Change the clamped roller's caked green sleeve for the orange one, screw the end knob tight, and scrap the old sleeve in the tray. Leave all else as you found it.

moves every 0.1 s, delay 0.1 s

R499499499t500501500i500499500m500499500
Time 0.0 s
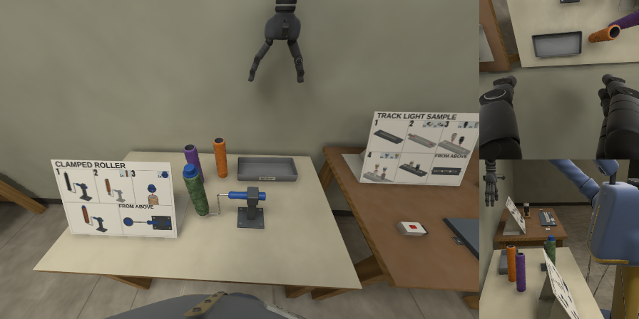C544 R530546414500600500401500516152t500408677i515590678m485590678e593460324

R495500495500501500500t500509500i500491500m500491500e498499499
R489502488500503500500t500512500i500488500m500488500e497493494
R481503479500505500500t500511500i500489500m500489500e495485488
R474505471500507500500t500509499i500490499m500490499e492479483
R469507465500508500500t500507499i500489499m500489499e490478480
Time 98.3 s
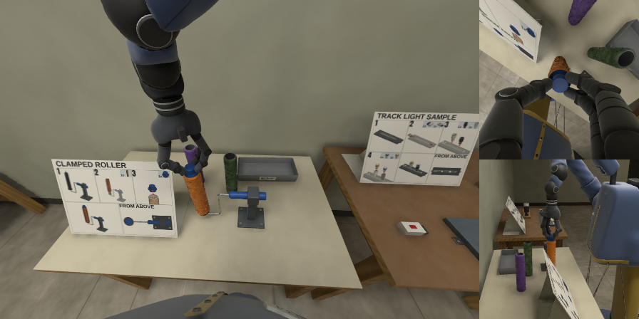C544 R459583333500600500588500547019t500478676i515520677m485519677e556442313

R501498499500548499500e507511513
R501498499500547499500
R501498498500548499500e506510511
R501498498500548500500
R501498498500548500500
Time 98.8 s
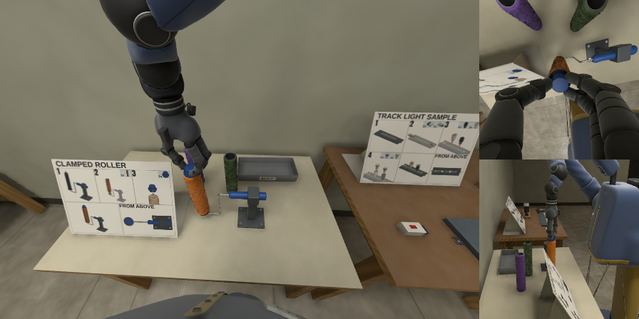C544 R459583333500600500590500457019t500478676i515520677m485519677e560448320

R501498498500547499500e504510510
R501498497500547499500
R501498497500548499500e504510510
R501498497499548500500
R501498497499547500500e505511511
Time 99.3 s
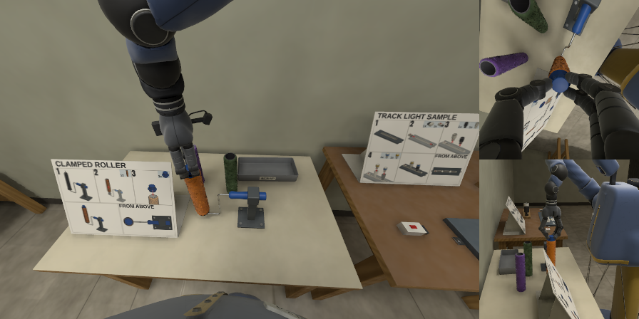C544 R459584333500600500521500402019t500478676i515520677m485519677e562455326

R500498496499547499500
R500498496500548499500
R500498496500548500500e504511508
R500498496499547500500e504511508
R499498496499547500500e503512509
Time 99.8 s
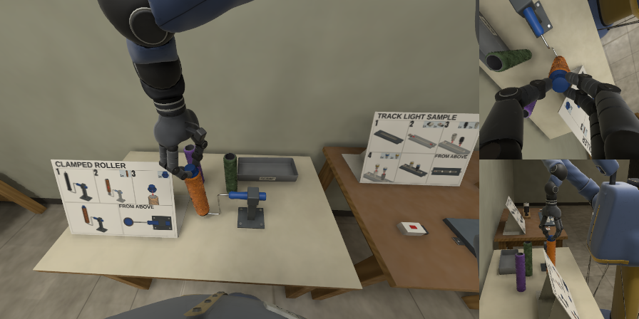C544 R459584333500600500435500424019t500478676i515520677m485519677e564461332

R499498496500548500500e503512510
R499497496500547500500e503512510
R498498497499546500500e503512509
R498498497499540500500
R498497497500533500500
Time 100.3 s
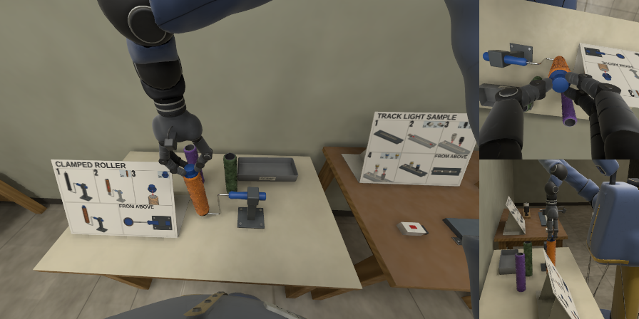C544 R460584333500600500400500510019t500478676i515520677m485520677e565468337

R497498498500527500500
R497498498500521500500e502504503
R498498499500516500500
R498498499500512500500
hold
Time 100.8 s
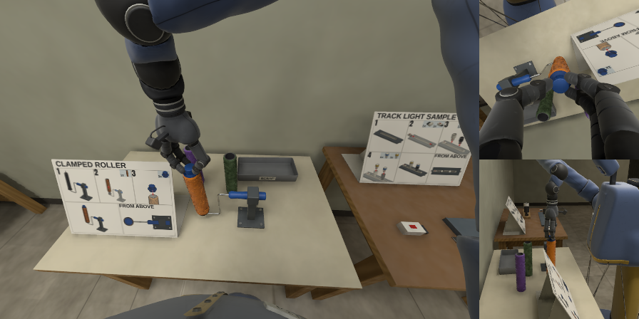C544 R460584332500600500410500543019t500478676i515518677m485522677e565469339

hold
Rt500523489i500485494m500482494
Rt500512496i500493498m500491498
Rt500499500i500501500m500500501
R498497501t500498500i500502500m500501500
R498497501500501500500t500497500i500503500m500503500
Rt500498499i500503499m500504499
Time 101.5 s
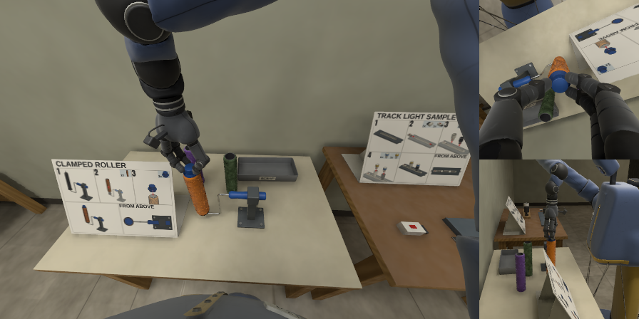C544 R459583333500600500412500547024t500475676i515520677m485523678e565470339

R499496499t500492500i500511500m500509500
R499489498t500481500i500521500m500517500
R499482499t500475501i500526501m500524501
R501477500499501502500t500479501i500523501m500521501
R504476503497502504500t500488500e523497495
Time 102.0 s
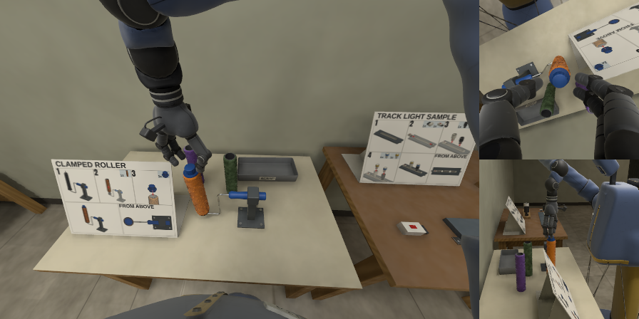C544 R459577333499600500412499547066t500454677i515542678m485543678e566468337

R513484511494504507500m500506500
R522495518491507510500
R527503522490508512500
R528507523490508512500
R527509521490508513500
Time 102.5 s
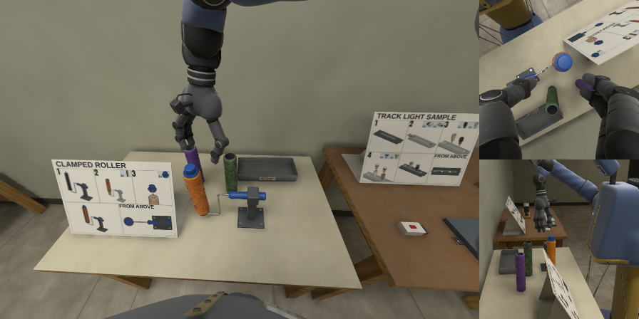C544 R469573341481597487418492557083t500446677i515552678m485552678e591478339

R526509521489509513500e564548497
R527509522489509513500
R527509522490508513500
R527511522490508513500
R527512521490509513500
